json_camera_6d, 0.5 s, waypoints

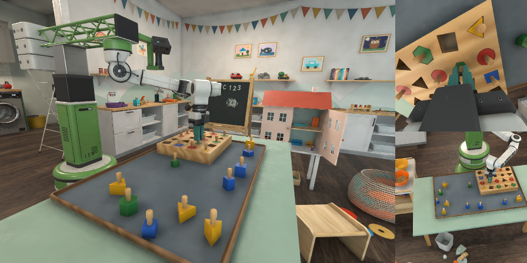R 3 30 824, -3 97 24, -64 16 -75, 12. Base. Camera 1050, 3 -97 -24
{"arm": {"position": [0.003, 0.030, 0.824], "rotation": [0.769, 0.176, -0.615, -0.639, 0.163, -0.752], "gripper": 0.012}, "base": [0.000, 0.000, 0.000]}

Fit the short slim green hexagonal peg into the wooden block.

{"arm": {"position": [0.004, 0.027, 0.823], "rotation": [0.768, 0.175, -0.616, -0.640, 0.165, -0.751], "gripper": 0.022}, "base": [0.000, 0.000, 0.000]}
